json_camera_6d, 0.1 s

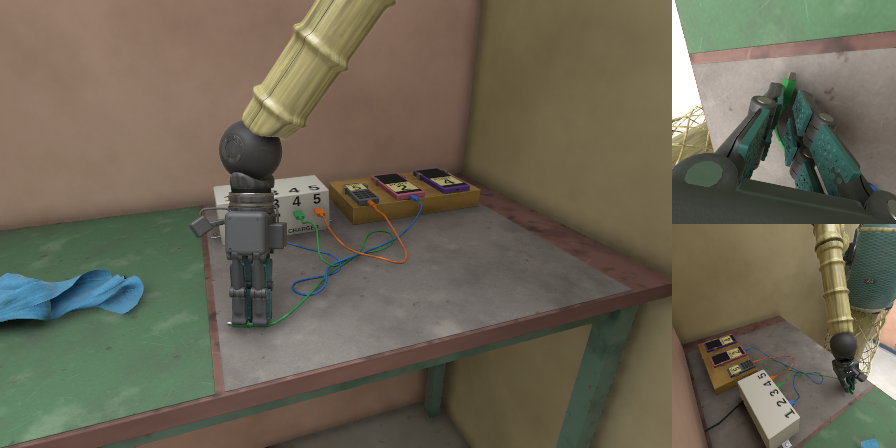R -123 126 612, -1 99 11, 6 -11 99, 13. Camera 394, -1 -91 -42
{"arm": {"position": [-0.123, 0.126, 0.612], "rotation": [-0.998, -0.019, 0.058, 0.060, -0.108, 0.992], "gripper": 0.013}}

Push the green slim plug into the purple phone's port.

{"arm": {"position": [-0.123, 0.133, 0.611], "rotation": [-0.998, -0.016, 0.059, 0.061, -0.112, 0.992], "gripper": 0.013}}
